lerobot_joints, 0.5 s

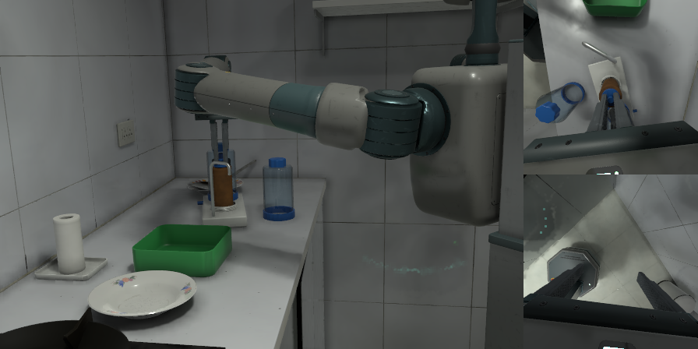R joints 67 75 -45 140 -76 108 -115, 366 -374 159, 0 0 -100, 0 -100 0, 128. L joints 100 30 -92 71 97 -96 7, 729 230 179, 0 1 -100, 57 82 0, 14. Torso joints 620. Base. Camera -621 963 459, 82 -53 -21, -55 -84 -4
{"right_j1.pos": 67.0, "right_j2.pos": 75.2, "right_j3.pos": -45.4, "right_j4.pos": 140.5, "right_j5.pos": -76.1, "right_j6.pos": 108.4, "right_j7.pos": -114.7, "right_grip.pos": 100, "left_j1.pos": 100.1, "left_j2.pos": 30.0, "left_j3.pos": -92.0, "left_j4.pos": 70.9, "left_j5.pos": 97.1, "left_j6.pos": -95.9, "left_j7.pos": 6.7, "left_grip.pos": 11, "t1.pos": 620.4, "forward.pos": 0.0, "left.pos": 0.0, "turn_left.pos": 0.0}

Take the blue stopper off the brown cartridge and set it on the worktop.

{"right_j1.pos": 67.0, "right_j2.pos": 75.3, "right_j3.pos": -45.4, "right_j4.pos": 140.5, "right_j5.pos": -76.2, "right_j6.pos": 108.3, "right_j7.pos": -114.8, "right_grip.pos": 100, "left_j1.pos": 99.6, "left_j2.pos": 30.0, "left_j3.pos": -89.9, "left_j4.pos": 70.8, "left_j5.pos": 96.2, "left_j6.pos": -97.2, "left_j7.pos": -61.7, "left_grip.pos": 0, "t1.pos": 621.0, "forward.pos": 0.0, "left.pos": 0.0, "turn_left.pos": 0.0}
